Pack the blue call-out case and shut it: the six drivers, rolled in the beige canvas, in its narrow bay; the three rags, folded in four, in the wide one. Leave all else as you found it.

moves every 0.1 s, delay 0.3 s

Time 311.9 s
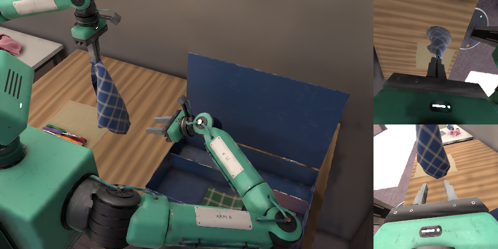C544 R471711470417537541544500590044e556700364 L429661493500600500457500410003e338627502

hold
L499499499500498500500
L499499499500495500500
L499498499500492500500e499497498
L498498499500489500500
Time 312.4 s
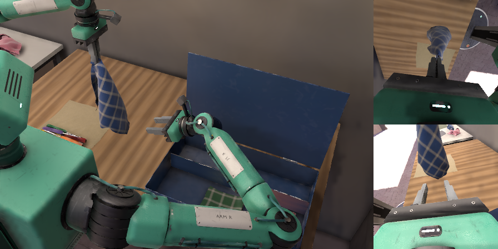C544 R471711470417537541544500590044e556700364 L429661493500600500457500410003e338627502

L498498499500486500500
L499499499500485500500
L499499500500484500500
L499498500500483500500
L499498499500483500500
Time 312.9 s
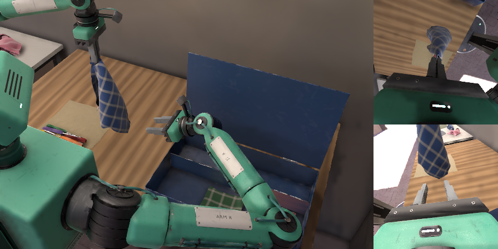C544 R471711470417537541544500590044e556700364 L429661493500600499474499404003e338625500

L499498499500484500500e499494497
L499499499500484500500
L498498499500484500500
L499498499500484500500
L499499499500483500500
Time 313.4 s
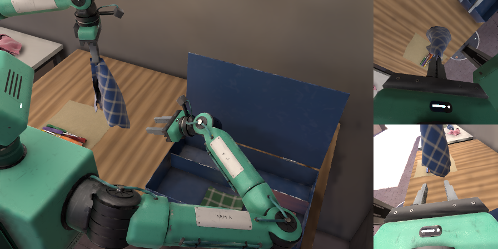C544 R471711470417537541544500590044e556700364 L429661493500600500504500400003e337622499

L499499499500483500500
L498498499500484500500
L498498499500484500500e499495497
L499498499500484500500
L499498499500484500500
